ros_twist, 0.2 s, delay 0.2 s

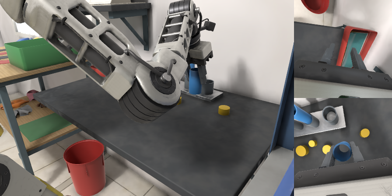R 437 -434 105, 35 -13 -93, -33 -94 1, 39. L 549 111 105, 44 -15 -88, 83 -29 47, 45. Base. Camera -212 -583 335, 82 41 -41, 43 -90 -4

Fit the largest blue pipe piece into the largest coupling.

right_twist: {linear: {x: 0.123, y: -0.018, z: 0.013}, angular: {x: 0.00, y: 0.00, z: 0.00}}
right_gripper: {position: 0.031}
left_twist: {linear: {x: 0.000, y: 0.000, z: 0.000}, angular: {x: 0.00, y: 0.00, z: 0.00}}
left_gripper: {position: 0.045}
cmd_vel: {linear: {x: 0.000, y: 0.000}, angular: {z: 0.00}}
